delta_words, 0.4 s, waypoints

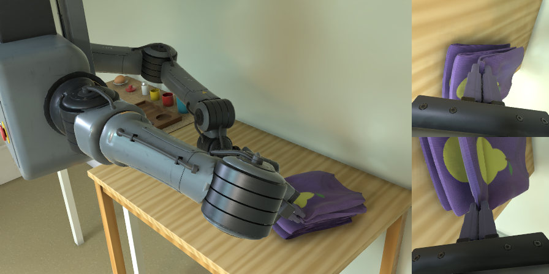R 182 700 879, 58 73 35, 67 -67 30, 6. L 123 701 1010, 63 74 23, 68 -67 31, 7. Base. Camera 777, -3 47 88, 100 5 0

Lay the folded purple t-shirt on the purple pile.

R left 11 down 9 near 4 tipaway 1 tipright 1 close 1 L left 11 down 10 near 4 tipaway 1 tipright 1 close 1 B500500500
